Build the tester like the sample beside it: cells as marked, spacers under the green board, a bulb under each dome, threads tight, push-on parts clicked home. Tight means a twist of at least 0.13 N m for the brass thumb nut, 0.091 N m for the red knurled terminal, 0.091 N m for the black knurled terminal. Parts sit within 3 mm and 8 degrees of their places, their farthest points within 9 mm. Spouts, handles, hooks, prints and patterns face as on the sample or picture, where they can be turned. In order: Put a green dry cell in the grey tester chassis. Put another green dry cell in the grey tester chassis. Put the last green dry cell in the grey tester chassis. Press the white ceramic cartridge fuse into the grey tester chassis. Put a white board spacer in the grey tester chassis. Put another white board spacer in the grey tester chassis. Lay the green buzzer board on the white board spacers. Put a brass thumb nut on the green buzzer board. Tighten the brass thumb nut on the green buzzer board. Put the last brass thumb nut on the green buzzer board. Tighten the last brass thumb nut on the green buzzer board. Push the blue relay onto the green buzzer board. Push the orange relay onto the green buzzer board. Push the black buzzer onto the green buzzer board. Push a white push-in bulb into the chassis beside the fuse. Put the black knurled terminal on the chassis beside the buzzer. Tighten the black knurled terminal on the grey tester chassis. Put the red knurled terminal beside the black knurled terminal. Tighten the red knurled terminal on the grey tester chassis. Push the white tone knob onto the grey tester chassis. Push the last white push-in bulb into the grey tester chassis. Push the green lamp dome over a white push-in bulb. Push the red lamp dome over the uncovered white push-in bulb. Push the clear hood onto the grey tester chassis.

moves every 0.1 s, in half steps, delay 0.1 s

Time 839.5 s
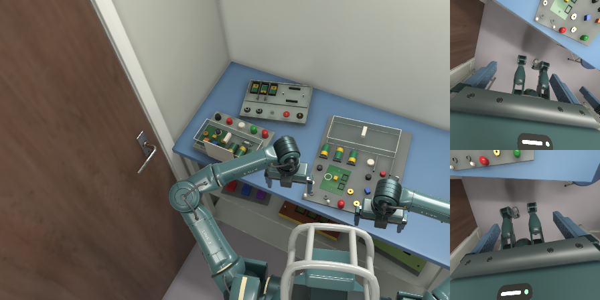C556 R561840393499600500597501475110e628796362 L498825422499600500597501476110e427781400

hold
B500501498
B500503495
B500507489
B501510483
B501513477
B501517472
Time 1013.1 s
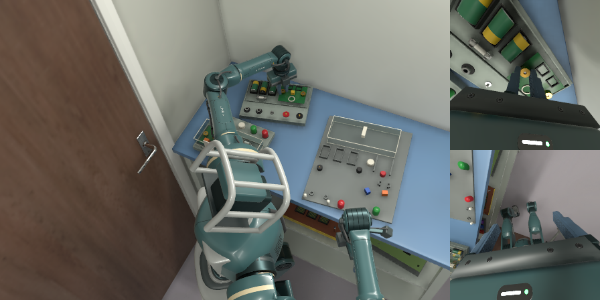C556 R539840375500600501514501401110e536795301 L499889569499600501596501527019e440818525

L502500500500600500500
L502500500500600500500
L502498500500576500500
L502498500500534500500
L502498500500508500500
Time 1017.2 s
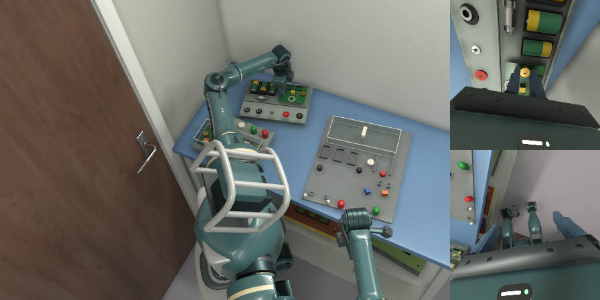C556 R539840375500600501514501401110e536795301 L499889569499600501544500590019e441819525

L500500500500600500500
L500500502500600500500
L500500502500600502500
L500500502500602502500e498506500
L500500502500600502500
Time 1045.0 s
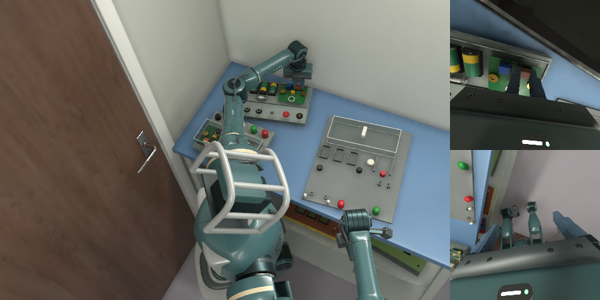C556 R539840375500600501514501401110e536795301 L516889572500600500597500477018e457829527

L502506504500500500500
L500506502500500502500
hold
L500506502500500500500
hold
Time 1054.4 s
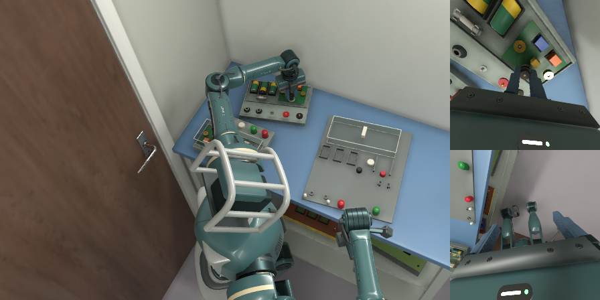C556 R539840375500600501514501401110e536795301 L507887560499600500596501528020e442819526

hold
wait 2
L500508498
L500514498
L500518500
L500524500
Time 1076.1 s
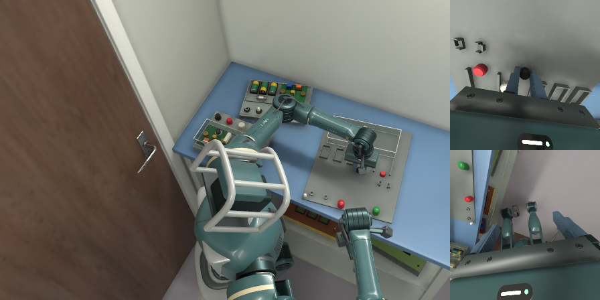C556 R539840375500600501514501401110e536795301 L564898473499600500409499540020e499841511

hold
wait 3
L500488500
L500474502
L496452508500498500500
L487440517500496500500
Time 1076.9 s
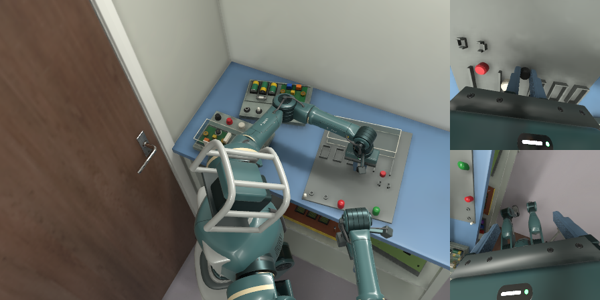C556 R539840375500600501514501401110e536795301 L563895473499600500409499540019e499840511

L470444540500488500500
L452458563500480500500
L440476579500474500500
L435490585500472502500
L435498585500472502500
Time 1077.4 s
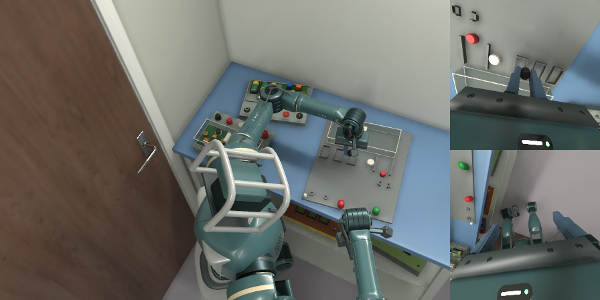C556 R539840375500600501514501401110e536795301 L554883486500600501404500527019e487834519

L435500585500472500500
L435500587500470500500
L435500587500472502500
L435500589500472500500
L435500587500470500500
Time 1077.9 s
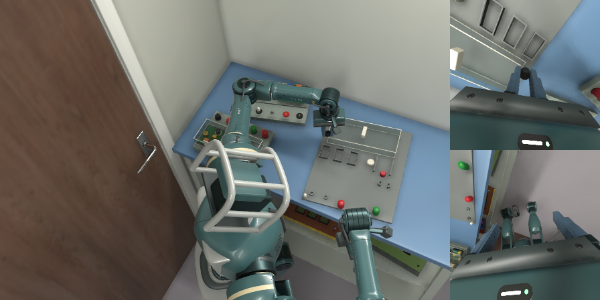C556 R539840375500600501514501401110e536795301 L536882509499600500400499501019e464829526

L435500587502470500500
L435502587502472500500
L442502579500472500500
L450504567500474500500
L463506546500480502500
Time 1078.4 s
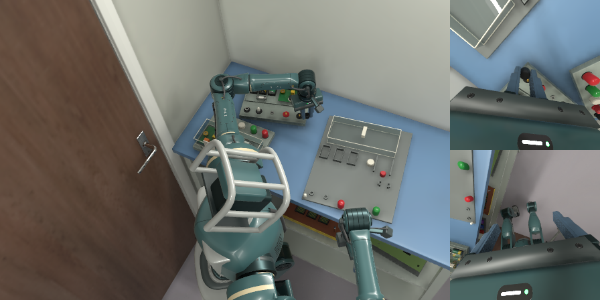C556 R539840375500600501514501401110e536795301 L519883532500600500403500474019e445822526

L478506527500486502500
L491504512
L498502504
hold
hold
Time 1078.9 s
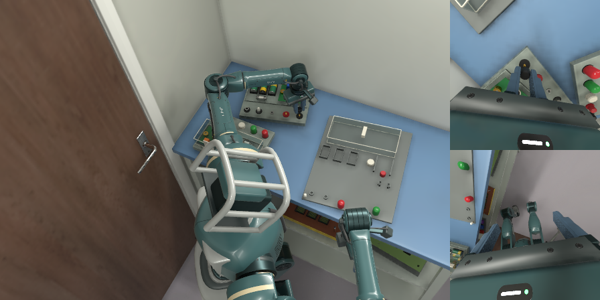C556 R539840375500600501514501401110e536795301 L514884539499600500407499464019e441821525

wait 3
L500506500500500498500
L502512500
L500522500
L500526500
L500524500
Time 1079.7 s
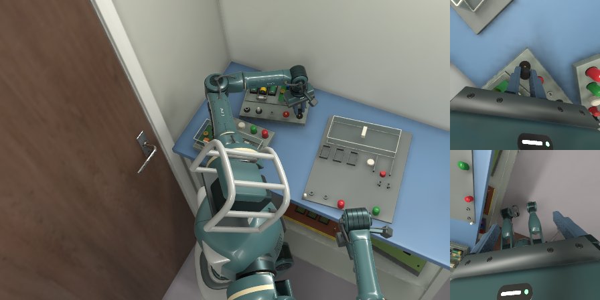C556 R539840375500600501514501401110e536795301 L514887539499600500407500464019e441821525

L500520500502500500500
L500516500
L500512500
hold
hold
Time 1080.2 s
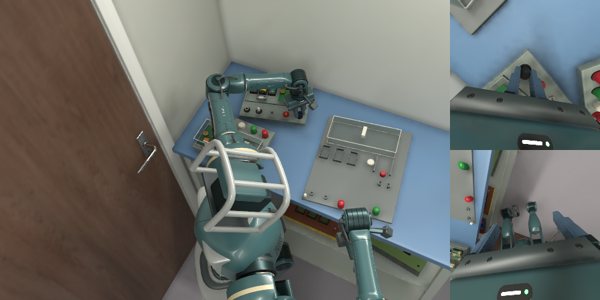C556 R539840375500600501514501401110e536795301 L514891539499600501407500464019e442821526

L500504500500544500500
L500504500500588500500
L500504500500606500500
L500504500500608500500
L500504500500608500500
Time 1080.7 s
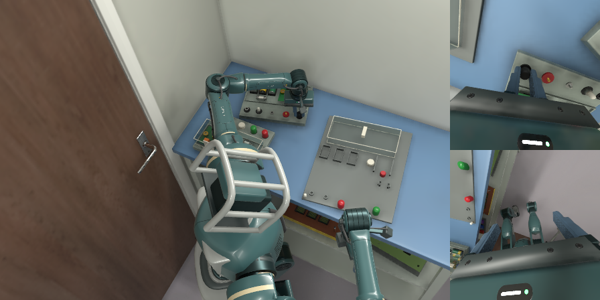C556 R539840375500600501514501401110e536795301 L514891539499600501403499523019e442821526

L500504500500608500500
L500504500498608500500e500506502
L500504500498608500500
L500504500500610500500
L500504500500610500500
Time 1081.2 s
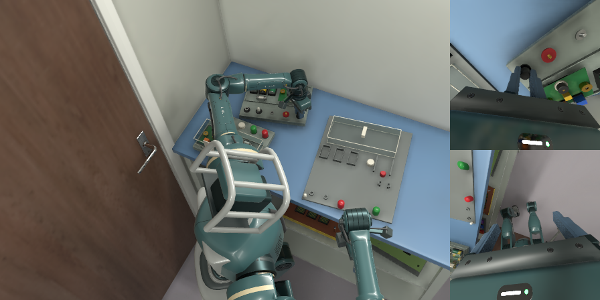C556 R539840375500600501514501401110e536795301 L514891539500600500466500594019e442822526

L500504500500608502500
L500504500500608502500
L500504500500608502500
L500504500500608502500
L500504500500608502500
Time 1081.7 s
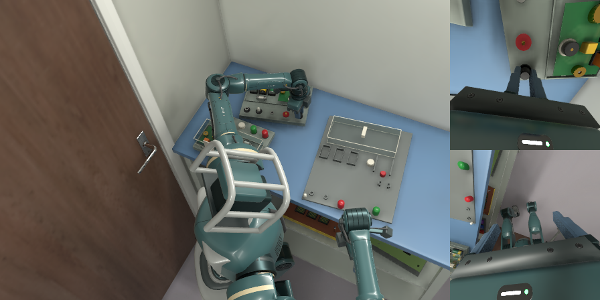C556 R539840375500600501514501401110e536795301 L514891539499600500559500580019e442821526

L500504500500608502500
L500504500500608502500
L502502500500608502500
L502502500500608502500
L502502500502608500500
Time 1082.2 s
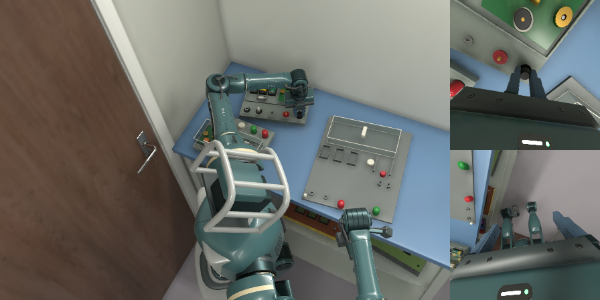C556 R539840375500600501514501401110e536795301 L514891539499600500600501495019e442821526

L500502500502608500500
Re502500500 L500502500502608500500e500508500
L502502500502608500500
L502502500502602500500
L502502500502564500500
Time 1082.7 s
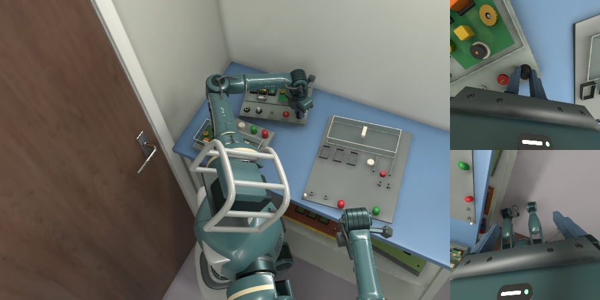C556 R539840375500600501514501401110e536795301 L514891539499600500551501414019e442822526

L500502500502524500500
hold
hold
L502502500502500500510
hold
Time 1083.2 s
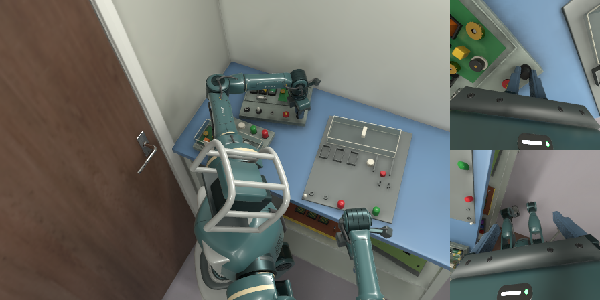C556 R539840375500600501514501401110e536795301 L514891539499600501533501406019e442822526

hold
hold
L498500500500492500500
L498500502500452500500
L500500500500410500500
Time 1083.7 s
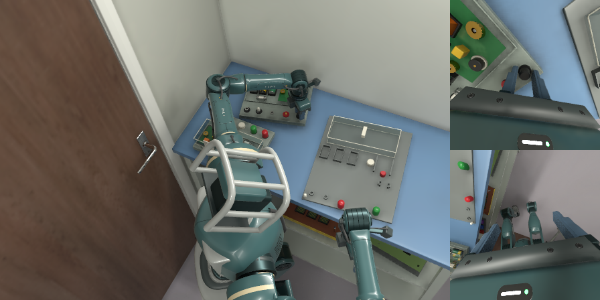C556 R539840375500600501514501401110e536795301 L514892539499600501539501408029e442822526

L500500500500392500500
L500500500500388500500
L500500500500386500500
L500500500500388500500
L500500500500388500500
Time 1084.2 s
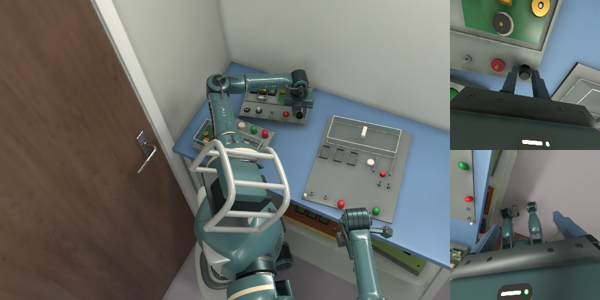C556 R539840375500600501514501401110e536795301 L514892539499600501599501483029e442822526

L500500500500386500500
L500498500500386500500
L500498500502388500500
L500500500502388500500
L500500500500386498500
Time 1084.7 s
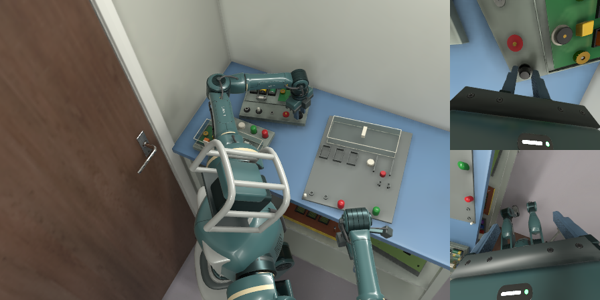C556 R539840375500600501514501401110e536795301 L514891539498600500564501576029e442821526

L500500500500386498500
L500500500500386500500
L500500500500388500500
L500500500500388500500e498506500
L500500500500388500500
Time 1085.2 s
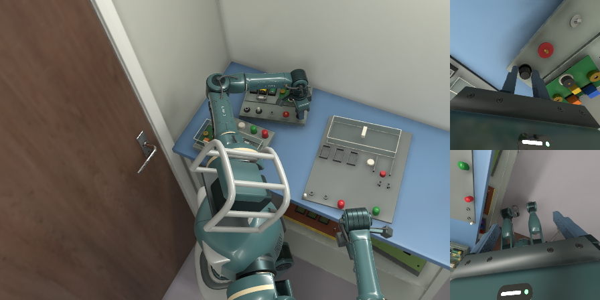C556 R539840375500600501514501401110e536795301 L514891539499600500466500594029e442821526

L500500500500388500500
L500498500500388500500
L500500500500386500500
L500500500500386500500
L500500500500394500500
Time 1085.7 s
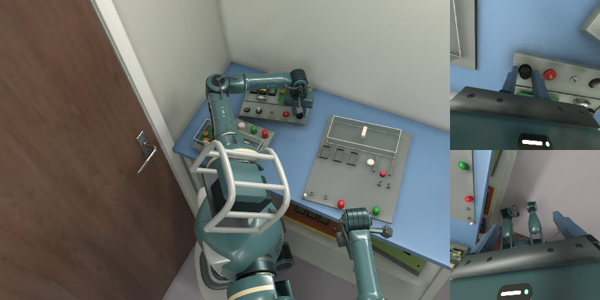C556 R539840375500600501514501401110e536796301 L514891539500600500402500518029e442821526

L500500500500432500500
hold
hold
hold
L500500500500500500485
hold
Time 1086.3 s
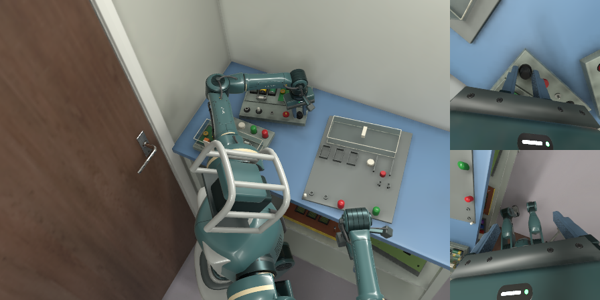C556 R539840375500600501514501401110e536796301 L514891539500600500403500478029e442821526

hold
L502500500
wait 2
L502500500500524500500
L502500500500568500500
L502500500500598500500
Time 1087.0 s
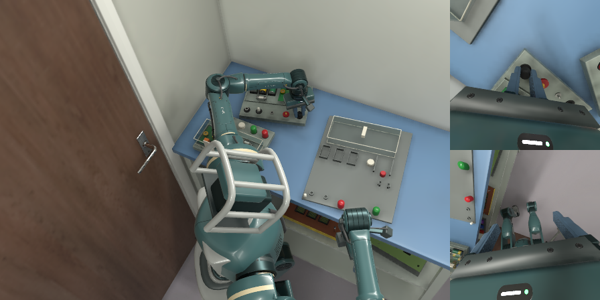C556 R539840375500600501514501401110e536796301 L514891539500600500401500484019e442821526

L502500500500608500500
L502500500500610500500
L502500500500610500500
L502500500500610500500
L502500500500610500500
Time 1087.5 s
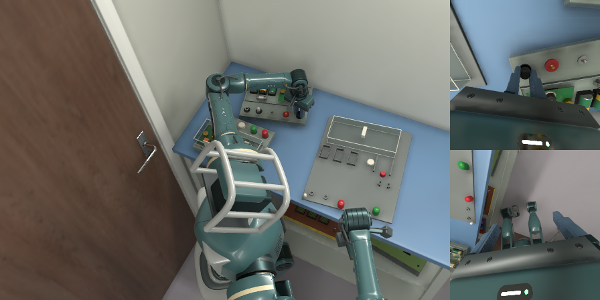C556 R539840375500600501514501401110e536796301 L514891539499600500430499571019e442821526

L500500500500610500500
L500500500500610500500
L500500500500610500500
L500500500500608500500
L502500500500608500500
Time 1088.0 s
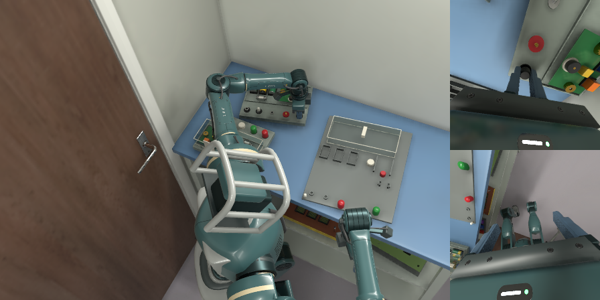C556 R539840375500600501514501401110e536796301 L514891539499600500524500597019e442821526

L502500500500610500500
L502500500500610500500
L500500500500608500500
L500500502500608500500
L502500502500610500500
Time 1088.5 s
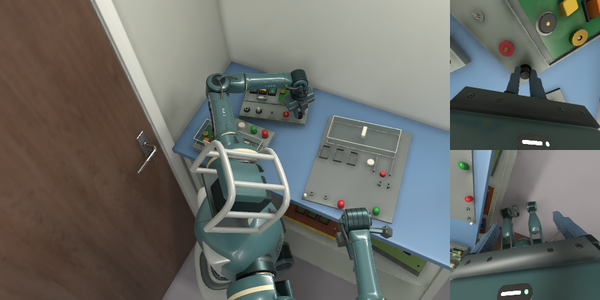C556 R539840375500600501514501401110e536796301 L514892539499600500595501532019e442821526

L502502502500610500500e500506502
L502502502500610500500
L502502502500608500500
L502502502500610500500
L502502502500584500500
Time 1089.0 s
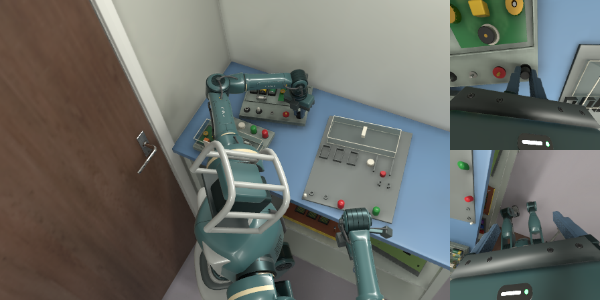C556 R539840375500600501514501401110e536796301 L514892539499600501577501436019e442821526

L502502502500542500500
hold
hold
L500500500500500500500
hold
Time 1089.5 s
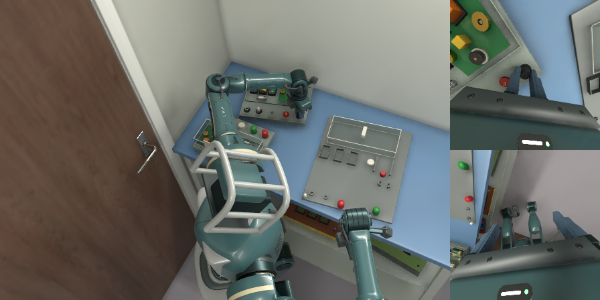C556 R539840375500600501514501401110e536796301 L514892539499600501547501412019e442821526

hold
hold
L500500500500500500510
hold
hold
hold
